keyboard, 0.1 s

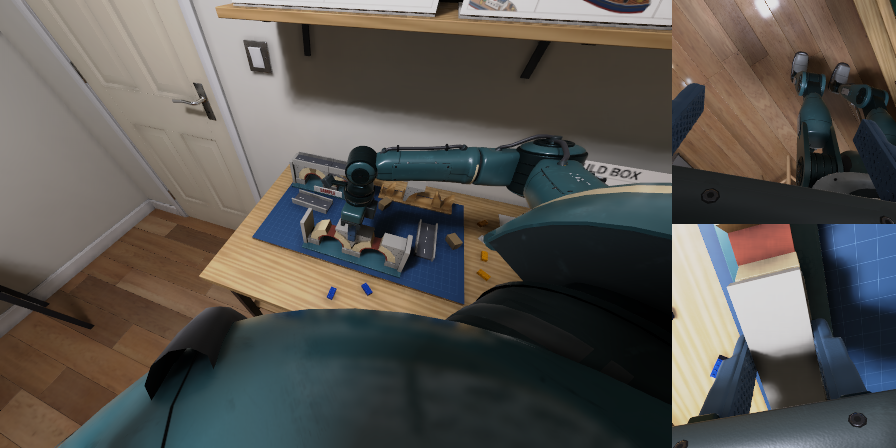R 51 479 377, -1 100 0, 34 0 94, 40. L -390 218 31, 0 100 0, 90 0 44, 110. Base. Head -26 50. Camera 1410, 0 77 64, 100 0 0

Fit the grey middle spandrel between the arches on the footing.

R> f2 x8
